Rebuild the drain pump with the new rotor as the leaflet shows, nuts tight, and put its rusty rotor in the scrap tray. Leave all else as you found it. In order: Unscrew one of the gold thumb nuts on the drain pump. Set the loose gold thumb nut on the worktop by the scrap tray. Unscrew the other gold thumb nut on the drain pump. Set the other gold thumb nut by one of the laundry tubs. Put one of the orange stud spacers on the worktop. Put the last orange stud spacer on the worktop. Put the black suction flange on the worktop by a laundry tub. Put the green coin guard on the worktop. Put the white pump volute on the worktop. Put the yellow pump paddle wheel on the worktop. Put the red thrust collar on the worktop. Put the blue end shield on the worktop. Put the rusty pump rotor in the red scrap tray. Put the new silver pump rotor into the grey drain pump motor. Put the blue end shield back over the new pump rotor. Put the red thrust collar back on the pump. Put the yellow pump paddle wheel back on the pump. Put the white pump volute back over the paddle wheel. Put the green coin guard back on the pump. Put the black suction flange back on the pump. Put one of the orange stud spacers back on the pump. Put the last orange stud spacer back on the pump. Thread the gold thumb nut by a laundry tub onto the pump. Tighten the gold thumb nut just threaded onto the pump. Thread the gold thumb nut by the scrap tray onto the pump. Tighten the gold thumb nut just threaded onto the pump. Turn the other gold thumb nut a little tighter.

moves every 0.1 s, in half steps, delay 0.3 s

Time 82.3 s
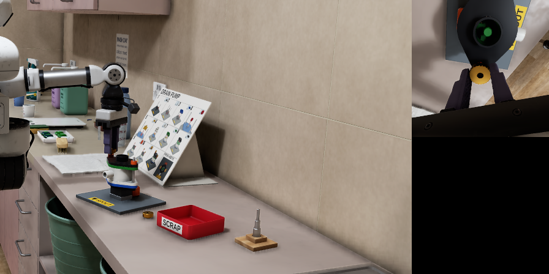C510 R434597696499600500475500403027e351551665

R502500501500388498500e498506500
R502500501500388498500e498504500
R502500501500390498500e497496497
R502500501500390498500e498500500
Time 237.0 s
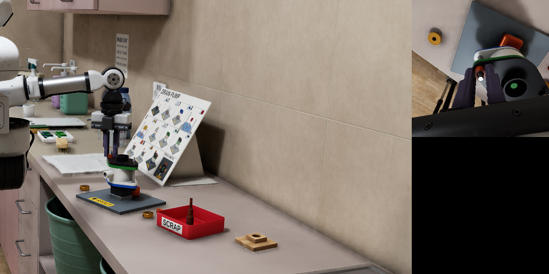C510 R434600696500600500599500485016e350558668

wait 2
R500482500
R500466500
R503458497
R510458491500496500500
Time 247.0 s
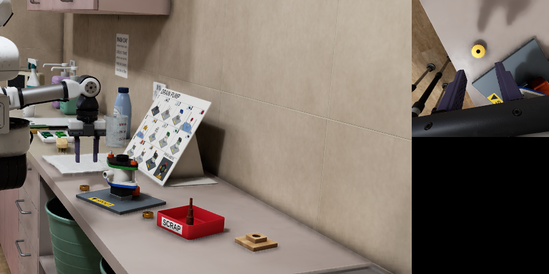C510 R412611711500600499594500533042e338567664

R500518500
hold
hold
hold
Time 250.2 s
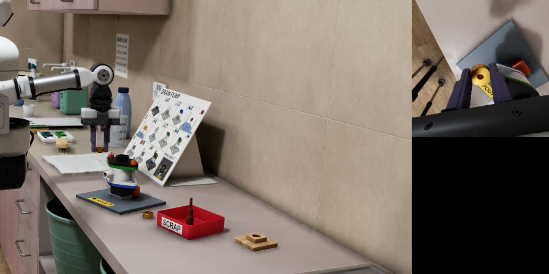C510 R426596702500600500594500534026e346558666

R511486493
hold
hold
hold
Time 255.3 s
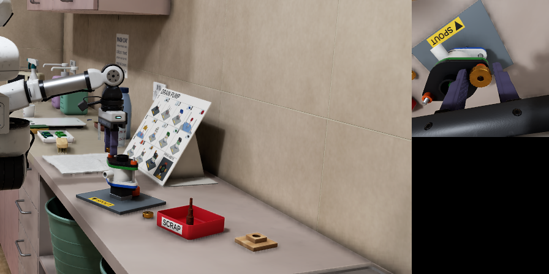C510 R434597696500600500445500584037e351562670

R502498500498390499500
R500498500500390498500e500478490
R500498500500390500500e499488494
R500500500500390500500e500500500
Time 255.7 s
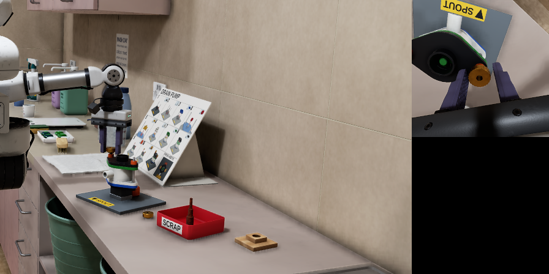C510 R434597696500600500401500517037e350554667

R500500500500390500500e500502500
R500500500500392498500e499506502
R500498500500390498500e498502500
R500500500498390500500e499492496
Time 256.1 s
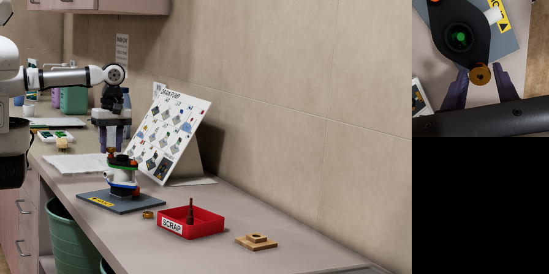C510 R434597696500600500421500439037e350551665

R500500500498390500500e502498500
R500498500500390500500e500500500
R500500500500390500500e499506502
R500500500500390498500e500500500
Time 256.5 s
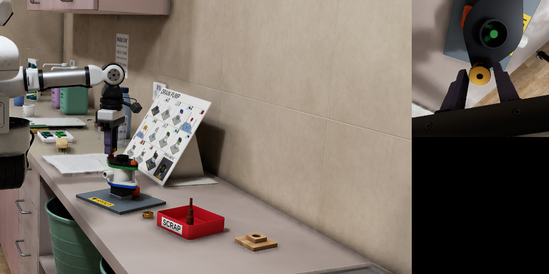C510 R434597696500600500491500400037e350550665

R500500500500392498500e498504500
R500498500500390500500
R500498500500390500500e502500501
R500498500500390500500e500500500
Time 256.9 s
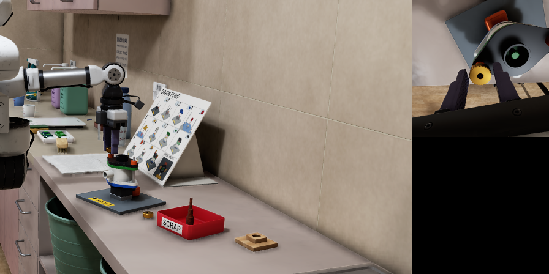C510 R434597696500600500567500426037e350551665

R500500500498390499500e501508504
R500500500498390499500e500500500
R500500500500390500500e501506504
R500498500500390500500e500500500
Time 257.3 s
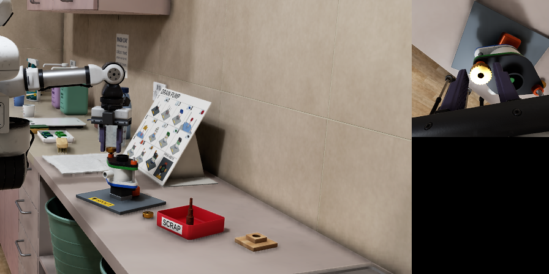C510 R434596696500600500600500499037e350550665

R500500500500392500500e502498500
R500500500500390500500e501494498
R500500500498396499463e500498500
R500498500498430499500
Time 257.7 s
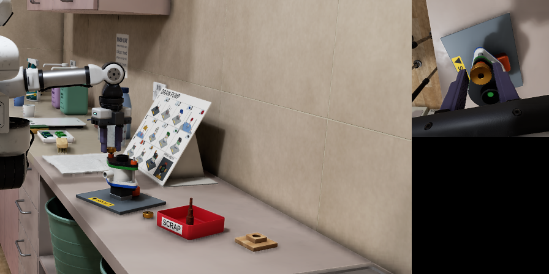C510 R434596696500600500569500573037e350551665

R500500500500466500500e502498500
R500500500500488502500
hold
R500500500500500500500
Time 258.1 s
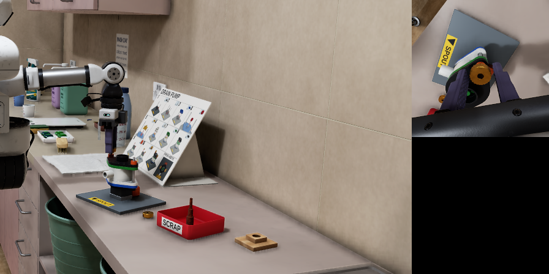C510 R434596696500600500506500600037e350550665

hold
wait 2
R500500500500546500500
R500500500500592500500
R500500500500610500500
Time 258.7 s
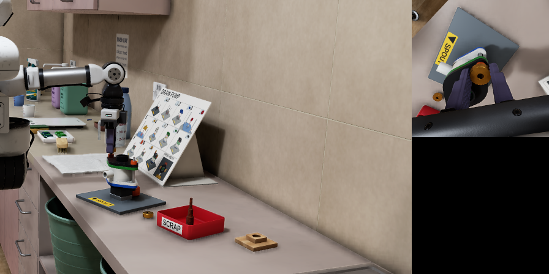C510 R434596696500600500500500600027e351550665

R500500500502610500500
R500500500502610500500
R500500498500610500500e499508502
R500500498502610500500
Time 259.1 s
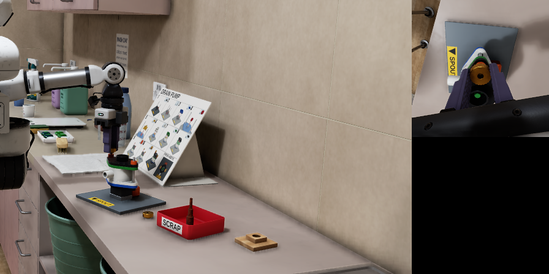C510 R434596696500600500552500586027e351555667

R500500498502610500500e498504500
R500500498500610500500e498500499
R498500499500610500500e498504500
R498500499500612500500e497496497
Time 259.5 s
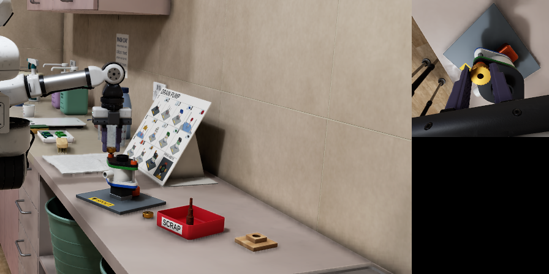C510 R434596696500600500598500520027e351559669

R498500499500612500500
R498500499502610500500e497494497
R498500499502610500500
R498500499502610500500e500494498
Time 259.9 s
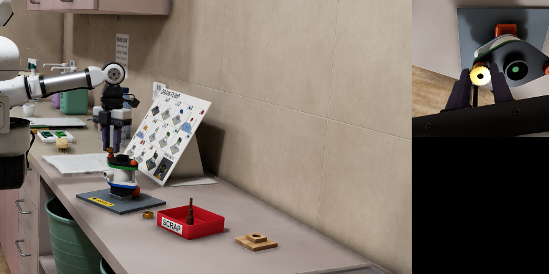C510 R434596696500600500581500441027e351559669

R498500499500610502500e499490496
R498500499502610501500
R498500500502610501500e500500500
R498500500502610501500e500500500
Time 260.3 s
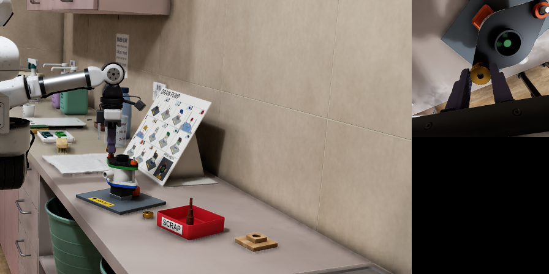C510 R434596696501600500511500401027e351559669

R498500500502610501500e497494497
R498500500502610500500e497494497
R498500500502610500500e498502500
R498500500502610500500e498498499
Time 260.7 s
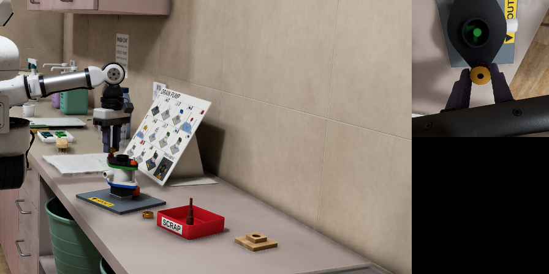C510 R434596696500600500434500425027e351559669

R498500500502612500500
R498500500502612500500e498502499
R498500500502610500500e497496497
R498500500502610500500
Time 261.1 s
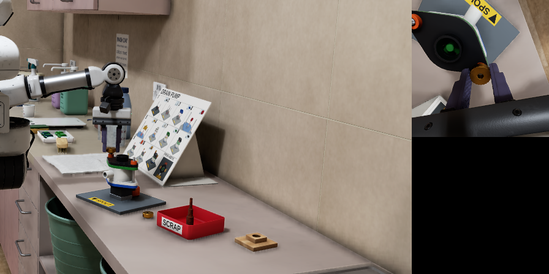C510 R434596696500600499400500497027e351558669

R498500500502602500510
R500500500500564500509
R500500500500524500500
hold
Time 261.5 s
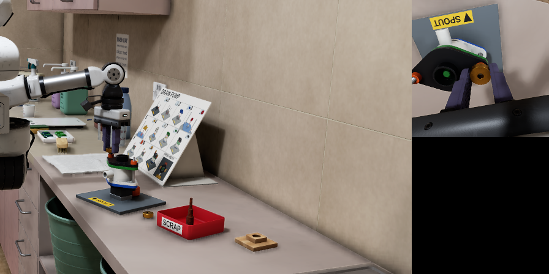C510 R434596696500600500431500572027e351560669

hold
hold
hold
hold
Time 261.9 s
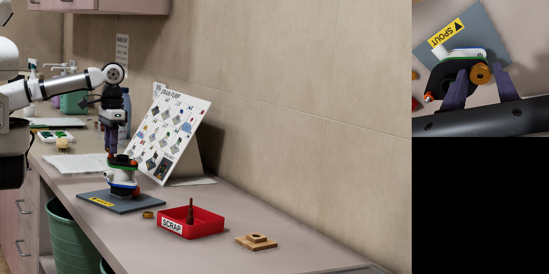C510 R434596696500600500454500589036e352563670

R500500500500454500500
R500500500500408500500e495466487
R500500500500392500500
R500500500500392498500
R500500500500390498500
R500500500498390500500
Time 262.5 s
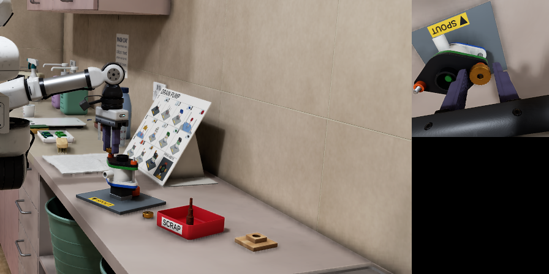C510 R434596696500600500427500569036e351559669

R500500500498392500500
R500500500500392498500e499490494
R500500500500390498500e498500499
R498500500500390500500e499506502
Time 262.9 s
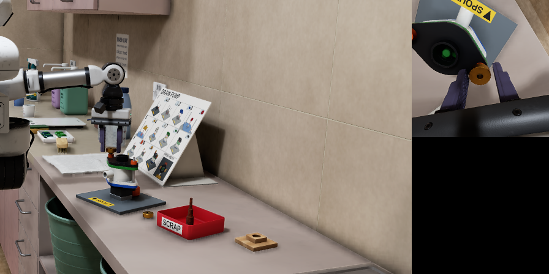C510 R434596696500600500400500494036e351552666

R500500500500390500500e500500500
R500500500500392498500e500504502
R500500500500392498500
R500500500498390500500e500502502
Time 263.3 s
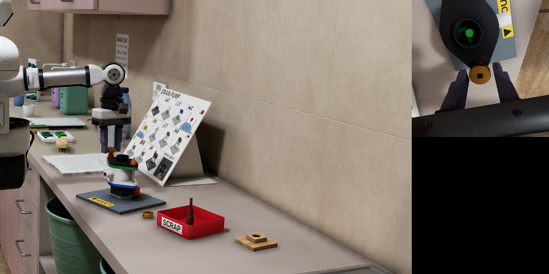C510 R434596696500600500436500423036e350551665

R500500500498390500500e500502502
R500502502500390500500e501508504
R500500500500390500500
R500500500500392498500e498500499
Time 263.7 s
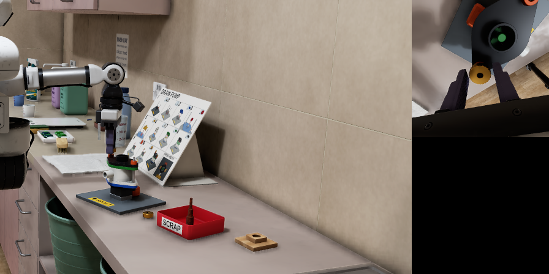C510 R434596696500600500513500401036e350550665

R500500500500392498500e498502500
R500500500500390500500e500504502
R500500500500390500500e500500500
R500500500498392500500e500504502
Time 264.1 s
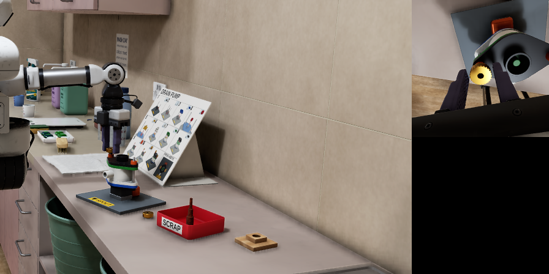C510 R434596696500600500581500442036e350550665

R500500500498392500500e500502502
R500500500500390500500e500496498
R500500500500390500500e498500499
R500500500500390498500e498500499
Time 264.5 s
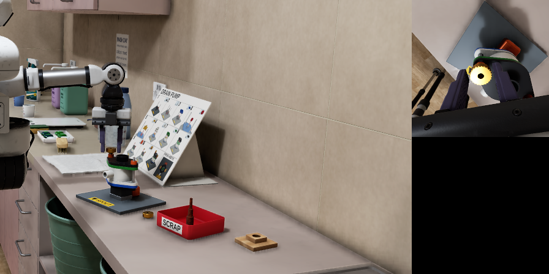C510 R434596696500600500598500520036e350551665

R500502500500390498500e499506502
R500500500500398500464
R500500500498430500500
R500500500498466500500
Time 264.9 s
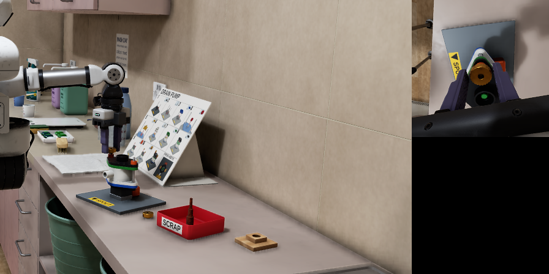C510 R434596696500600500552500585036e350551665

R500500500500488500500
hold
hold
hold
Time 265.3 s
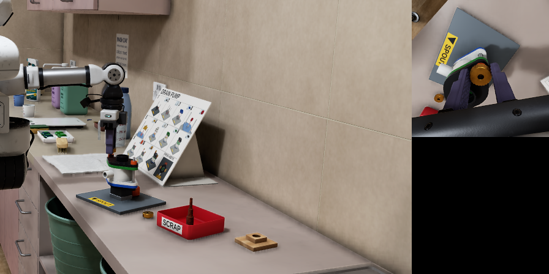C510 R434597696500600500501500600028e350549664

hold
R500500500500546500500e500522510
R500500500502592500500
R500500500502608500500
R500500500502610500500
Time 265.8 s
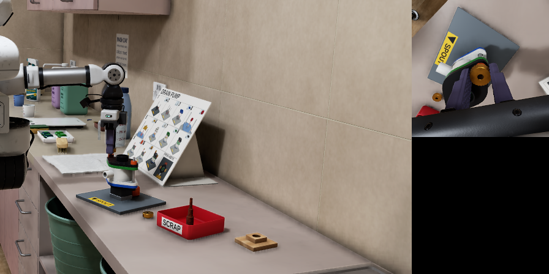C510 R434597696500600500504500600027e350548664

R500500498502610500500
R500500498502610500500e502518508
R500500498502610500500e499508502
R500500498502612500500
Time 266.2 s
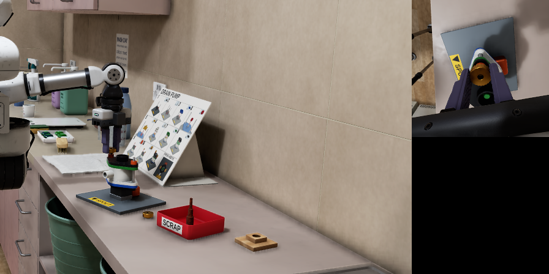C510 R434597696500600500575500566027e351556667

R500500498500612500500e498500499
R500500498500610500500
R498500499500610500500e497496497
R498500499500610502500e497492497
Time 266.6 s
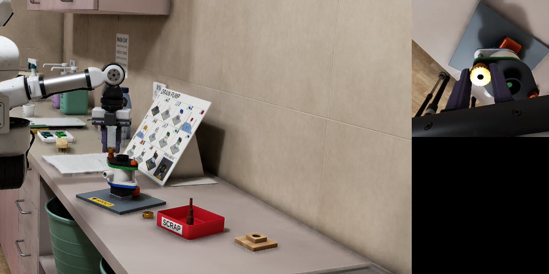C510 R434597696500600500599500489027e351560669

R498500499500610502500e498498499
R498500499500610502500e497494497
R498500499500610502500
R498500499502610501500e498502500
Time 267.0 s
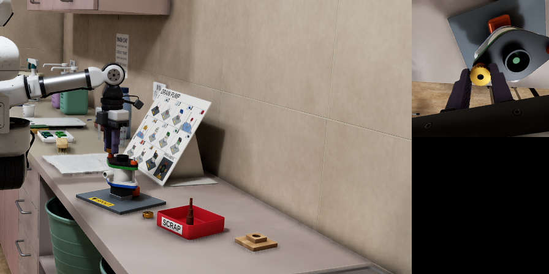C510 R434597696500600500560500420027e351559669

R496500499502610500500e497496497
R496500501502610500500e498500499
R496500501502610501500e497494497
R498500500502610501500
